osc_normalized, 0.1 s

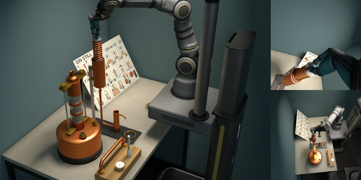R 415 220 1243, 4 1 -100, 85 -53 3, 4, tips 12 29 105, 17 44 106, 3 47 105. Base. Camera -402 1390 1841, 40 -75 -53, -88 -47 0

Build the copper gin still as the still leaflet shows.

[-0.002, -0.002, -0.053, 0.000, 0.000, 0.000, 1.00, 0.000, 0.000, 0.000, 0.000, 0.000, 0.000, 0.000, 0.000, 0.000, 0.000, 0.000, 0.000]
